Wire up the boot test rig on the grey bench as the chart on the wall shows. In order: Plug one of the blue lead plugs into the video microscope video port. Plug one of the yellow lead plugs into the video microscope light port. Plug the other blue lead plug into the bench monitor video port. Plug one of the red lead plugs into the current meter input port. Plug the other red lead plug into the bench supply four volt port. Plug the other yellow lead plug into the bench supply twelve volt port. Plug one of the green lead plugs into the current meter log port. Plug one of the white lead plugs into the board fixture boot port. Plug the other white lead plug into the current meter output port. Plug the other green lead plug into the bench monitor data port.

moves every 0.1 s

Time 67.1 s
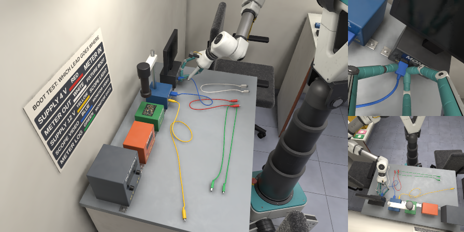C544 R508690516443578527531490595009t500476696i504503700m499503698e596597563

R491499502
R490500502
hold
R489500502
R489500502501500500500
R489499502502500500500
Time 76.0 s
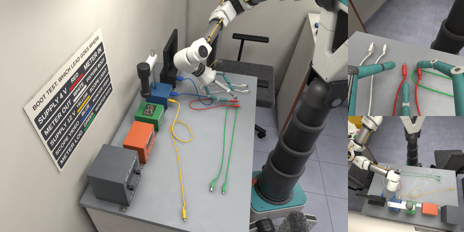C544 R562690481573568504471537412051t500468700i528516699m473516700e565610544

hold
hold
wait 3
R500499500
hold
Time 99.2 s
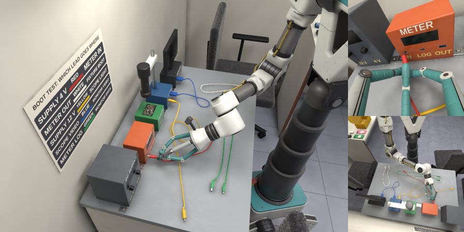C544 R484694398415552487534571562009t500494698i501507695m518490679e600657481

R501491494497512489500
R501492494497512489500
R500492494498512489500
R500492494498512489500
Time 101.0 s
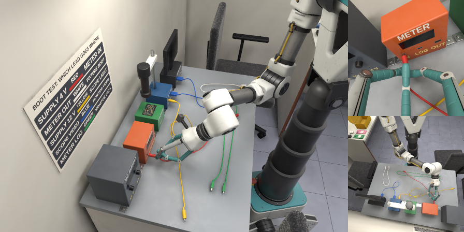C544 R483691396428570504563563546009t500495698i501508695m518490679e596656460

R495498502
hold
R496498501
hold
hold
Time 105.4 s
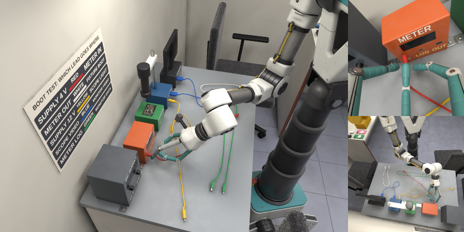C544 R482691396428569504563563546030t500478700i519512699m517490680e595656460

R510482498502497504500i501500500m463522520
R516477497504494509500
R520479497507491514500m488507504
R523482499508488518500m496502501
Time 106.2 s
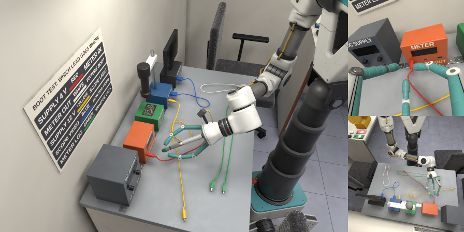C544 R492679397411545494530569566033t500478700i520512699m480511699e604658476

R520489507510484518500e507496551
R519489509510484517500
R519490510510483517500
R518491510511483516500
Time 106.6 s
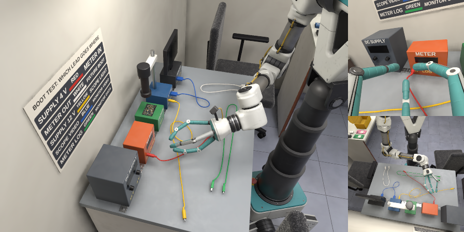C544 R497674399406529481504564577033t500478700i520512699m480511699e606657492

R517492511511482516500
R516493512511482515500
R516494514511482515500
R515494515512482514500
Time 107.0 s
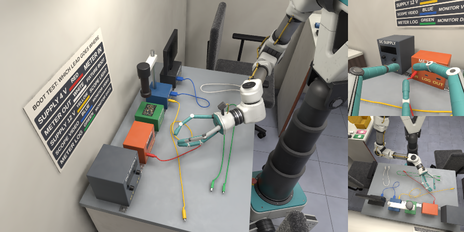C544 R502672402408516465479553582033t500478700i520512699m480511699e605652509

R515495515512482514500
R514495516512481513500
R513496517512481512500
R513496517513481512500
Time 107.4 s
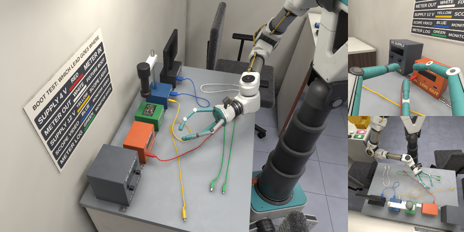C544 R507670406415510449455537581033t500478700i520512699m480511699e603644524

R512496518513481511500
R512496518513481511500
R511496518513480510500
R511497518514480509500
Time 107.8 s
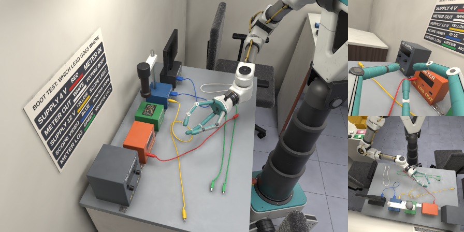C544 R511669411426509433435519574033t500478700i520512699m480511699e598634538

R511497518514480509500
R511497518514480508500
R511496518514480508500
R510496519515480507500
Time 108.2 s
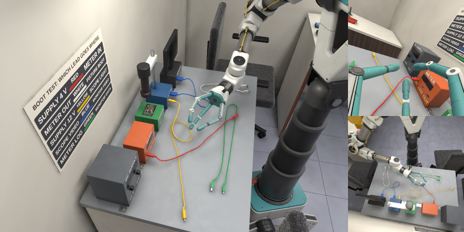C544 R515669416441514420420502559033t500478700i520512699m480511699e593621548

R509496519515479506500
R509496518515479504500
R510496517514479503500
R510496516514479503500
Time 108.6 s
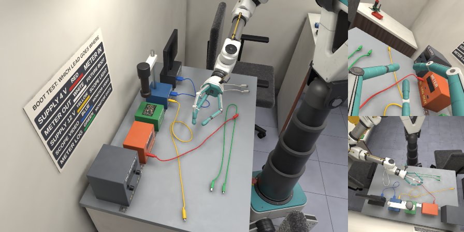C544 R519669422460525412409490539033t500478700i520512699m480511699e585607556

R510497516514478502500
R510497515514478502500
R510497515514478501500
R511498514513478500500
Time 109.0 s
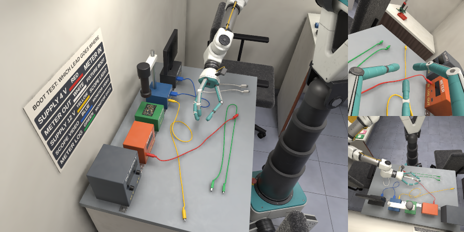C544 R524669428480538409402483514033t500478700i520512699m480511699e579594559

R511498513513477499500
R512499512512477498500e489490499
R511499512512477498500e487493497
R511500511511477498500e484496494
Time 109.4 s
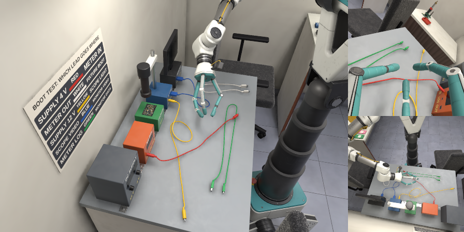C544 R528670432503550413402485488033t500478700i520512699m480511699e576590559

R511500510511476498500
R511501509510476498500
R511501509510476498500
R512502508510476498500
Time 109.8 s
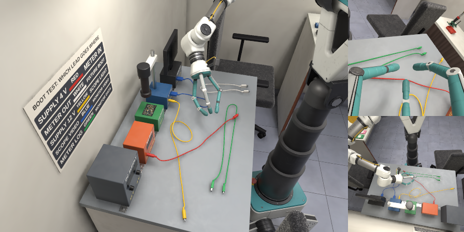C544 R533671436526558423408490461033t500478700i520512699m480511699e570591556

R512502508509476498500
R512503506509476497500
R512503506509475497500
R512503505509475498500
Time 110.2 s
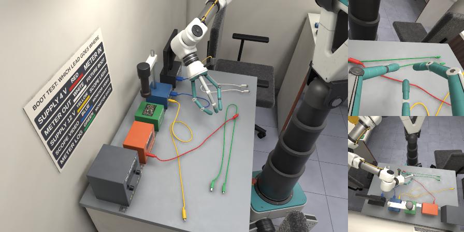C544 R538673440546564439422497438033t500478700i520512699m480511699e562594550

R512503504508475498500
R513504503508475499500
R514505503508475499500
R514505502508475499500
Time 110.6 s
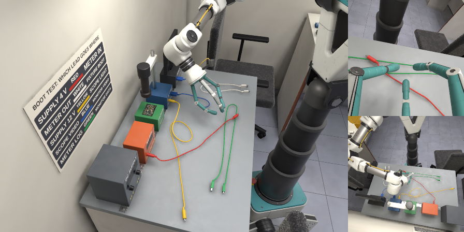C544 R543675443561567459442504419033t500478700i520512699m480511699e554598542

R514505502508476499500
R515505501508476500500e476505472
R515506501507475501500
R516506501507475501500
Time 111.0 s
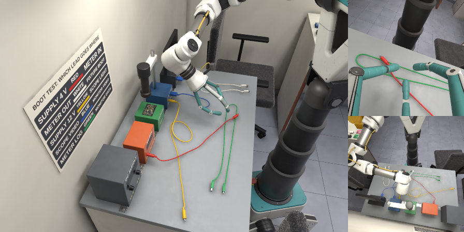C544 R548677445570570482465511407033t500478700i520512699m480511699e546600533

R516506501507475501500
R517506501508475501500
R518507501508475502500
R519507502508475503500
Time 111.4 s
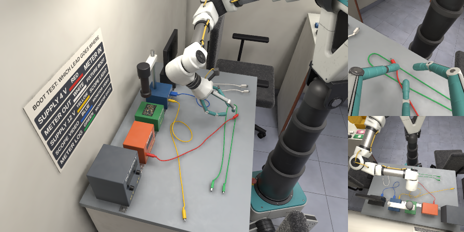C544 R553680447570571508492519402033t500478700i520512699m480511699e540603523

R519508502507476503500e486505472
R520509502507476504500e483498471
R520510502507476504500e478489468
R518512501507476505500e477487464
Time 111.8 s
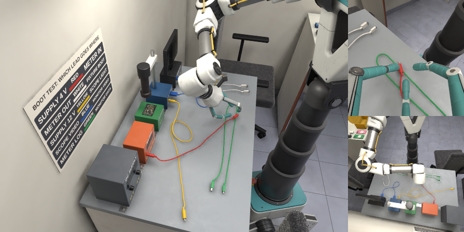C544 R558683450562572531517526405033t500478700i520512699m480511699e535603513

R515516500507477505500e478488461
R511519499506480504500e482491462
R507520499505485504500e488497468
R503515499503491503500
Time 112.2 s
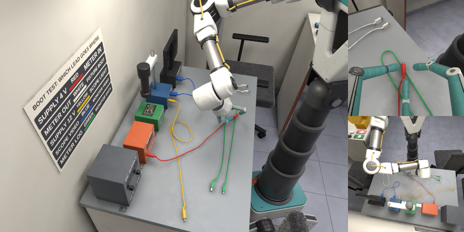C544 R561689451550572548535534413033t500478700i520512699m480511699e528600501

hold
R501503500
hold
hold
hold
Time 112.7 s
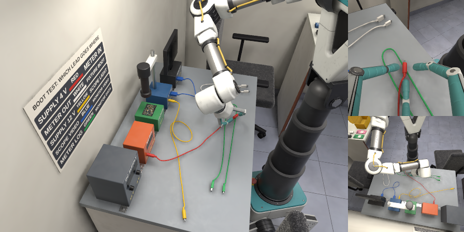C544 R561691451549572549536535414033t500478700i520512699m480511699e528601499

Rt500502500i497498501m519489495
Rm521488492
Rm521488491
Rm519489490
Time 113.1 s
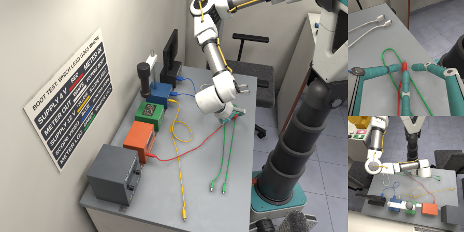C544 R561691451549572549536535413016t500480700i517510700m503498691e528601499

Rm516491490
Rm512493491
Rm506497493
hold
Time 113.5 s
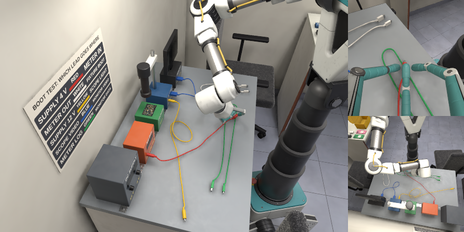C544 R561691451549572549536535413028t500480700i517510700m518490679e528601499

hold
R499508500499500502500
R498517500497501503500
R499522500
R499522500
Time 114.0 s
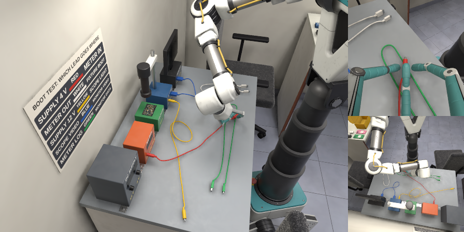C544 R560695451547574547535534413028t500480700i517510700m518490679e529602500

R501515500
hold
hold
hold
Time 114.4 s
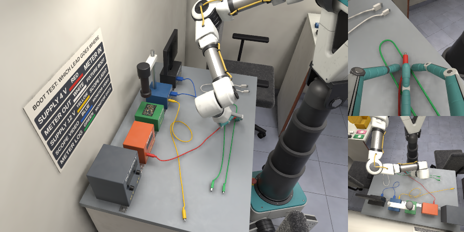C544 R560699451547575547535533412028t500480700i517510700m518490679e530604499

hold
R501501499501500500500
R501502500
R501503500502500499500
hold
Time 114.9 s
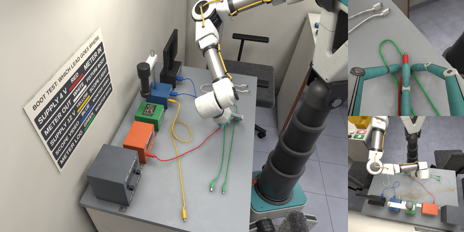C544 R560700451547574548535534413028t500480700i517510700m518490679e530605499

R501500499
hold
hold
Rt500512497i486492495
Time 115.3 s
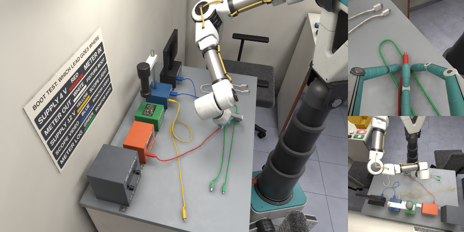C544 R560700451548573548535534413027t500480700i516510700m518490679e530605498

hold
Rt500512498i487492495
Rt500510499i487492494
hold
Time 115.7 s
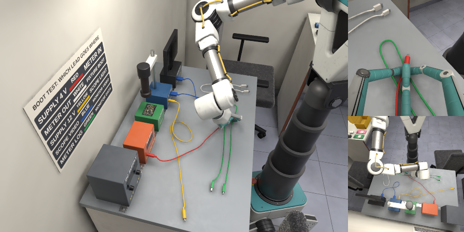C544 R560700451548573548535534413011t500492699i505505696m518490679e530605498

Ri488491494
Rt500506498i490491495
hold
hold
R501488499500499501500
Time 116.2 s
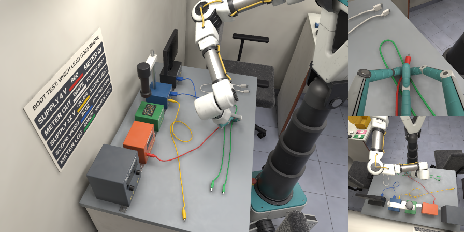C544 R560700451548573548535534413011t500492699i505505696m518490679e530605498

R500476498499496501500
R494463492499490501500
R487457484498484502500e481469480
R477459476498479503500e475458463
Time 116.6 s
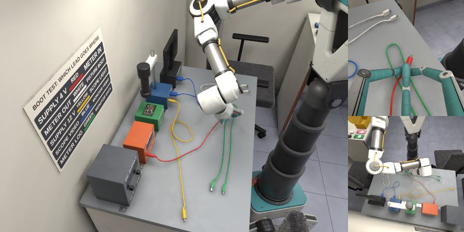C544 R557689449541575552544533417011t500492699i503505696m518490679e527600497

R471464471498476503500e473449452
R469471469498475503500e479456452
R469475469498475503500e486465456
R470479468497476503500e490467457
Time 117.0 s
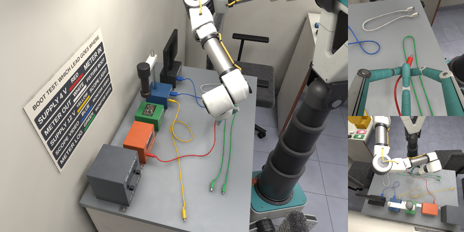C544 R546680440523578558564533430011t500492699i503505696m518490679e520586482

R471481468497475503500e492466459
R472484467497475503500
R472486467497475503500
R473489466497475503500
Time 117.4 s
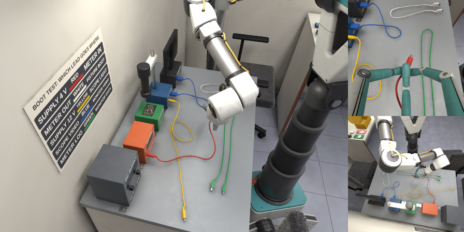C544 R535676430505580560579533449011t500492699i503505696m518490679e518577469

R473490466497475502500
R474492465497475502500
R474493464497475502500
R474495464496475502500
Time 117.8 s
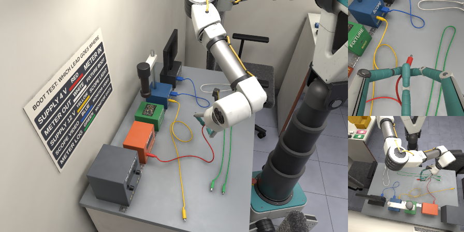C544 R525673418488582556590533471011t500492699i503505696m518490679e518574460

R474495464496475502500
R474496463496475502500
R474497463496475503500
R474499462495475504500
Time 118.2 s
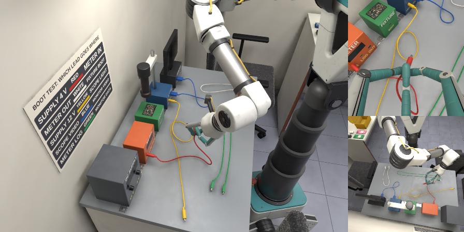C544 R515673406472584547594534495011t500492699i503505696m518490679e519572454

R474501463495475505500
R475503463494475506500e502501493
R476504464494476508500
R476506464494477509500
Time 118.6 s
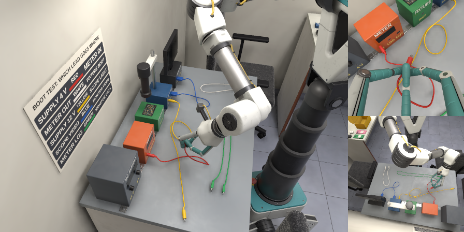C544 R506674394455584532590541518011t500492699i503505696m518490679e520571451

R477509464494477511500
R478512464494478512500
R479516465495478513500
R479519466495478513500e505518491
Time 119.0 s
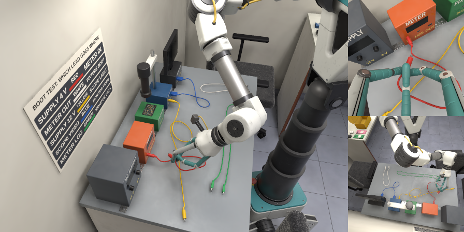C544 R497678381440578514577553536011t500492699i503505696m518490679e521573447

R478522466495478513500e505530500
R473527472495479513500e505543512
R469531481496480513500e505550523
R467530493497483511500e505548528
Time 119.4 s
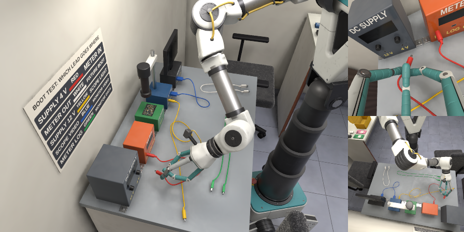C544 R488686371428570496559564548011t500492699i503505696m518490679e523584448

R469525501498487509500e505541529
R478515505e503526523
R489508503499496503500
hold
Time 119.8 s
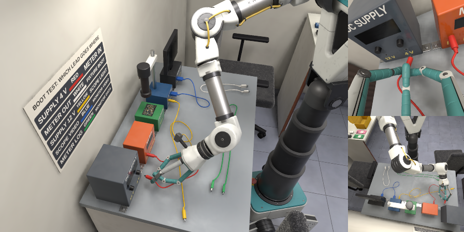C544 R480691372425565488551568553010t500492699i503505696m518490679e524594456

hold
hold
hold
R500499502501496502500e500505509
R499500503501493503500e501511517
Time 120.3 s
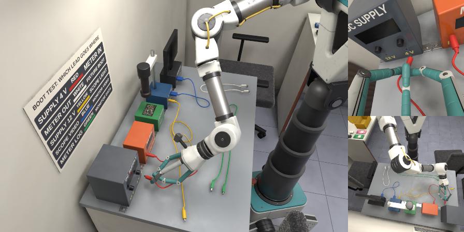C544 R480691372425565488550568553010t500492699i503505696m518490679e524595457

R498501504501490505500e502516525
R498501503501488505500e503517527
R499501503501488506500e505519528
R499500503502488506500e505518528
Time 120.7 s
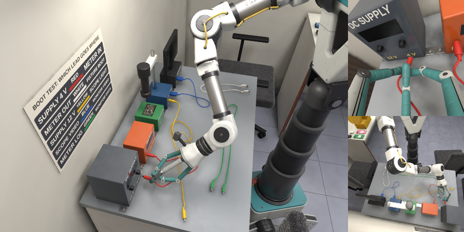C544 R479691373423561480540570559010t500492699i503505696m518490679e525600464

R499501503502488506500e507520527
R498501503502488506500e506516527
R497500503501488505500
R496500502501490505500
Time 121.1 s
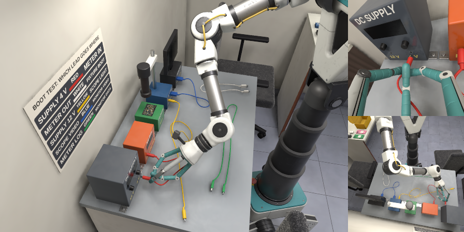C544 R478692373423557471528571565010t500492699i503505696m518490679e527605472

R496499502
R498499500500496502500
hold
hold
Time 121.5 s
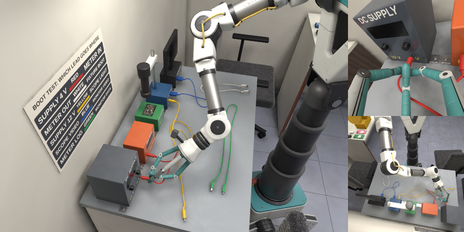C544 R477692373424555466522571567010t500492699i503505696m518490679e526605475

hold
hold
hold
R500499500
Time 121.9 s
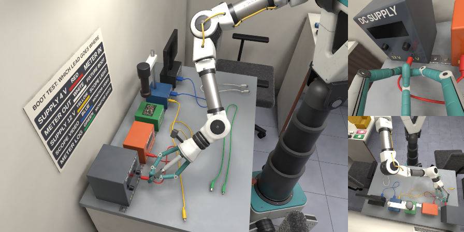C544 R477691373424555466521571567010t500492699i503505696m518490679e526605475

R499499500
R497499501
R495499501
R495499501
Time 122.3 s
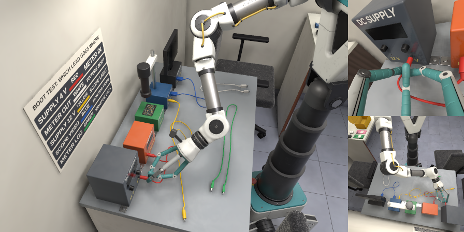C544 R476692374424555466521571567010t500492699i502505695m518490679e526605475

R495499501
R495499501
hold
R496499501
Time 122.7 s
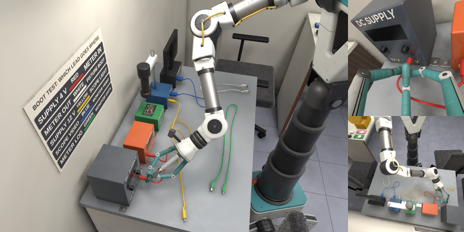C544 R475692374424555466521571567010t500491699i501505695m518490679e526604475

hold
hold
R496499502e502503503
R495499503e503506506
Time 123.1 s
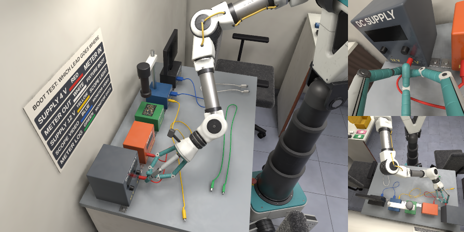C544 R475691374424555465521571567010t500492699i500504695m518490679e526604476

R494499504i496492497e504508508
R493499505e504509508
R492499505e503506507
R492499506
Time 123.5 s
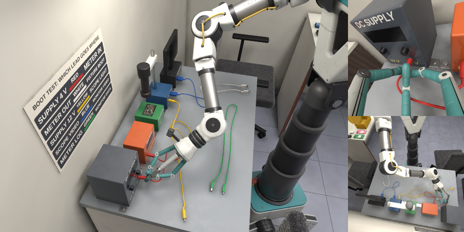C544 R474691374424555465521571567009t500492698i499504694m518490679e527607478

R491499505
R491499505
hold
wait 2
R491500505
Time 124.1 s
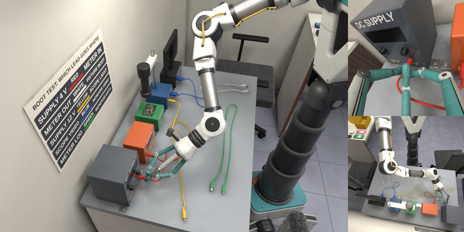C544 R474691374424555465521571567009t500492698i499504694m518490679e528607479

R490500506i498492498
hold
R489500506
hold
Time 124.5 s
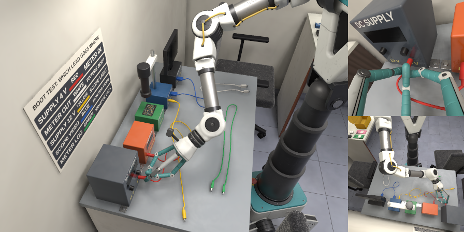C544 R474691374425555464521572567009t500492698i499504694m518490679e528607479

R489500507
R489500507
hold
hold
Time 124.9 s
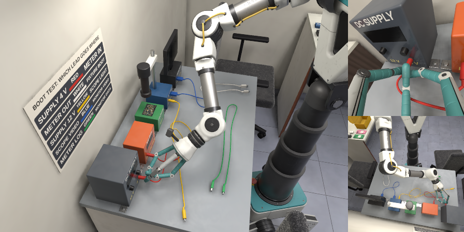C544 R474692374425555464521571567009t500492698i499504694m518490679e528607479

hold
R489499507
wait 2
R488499507
R488499508
hold
R488499508
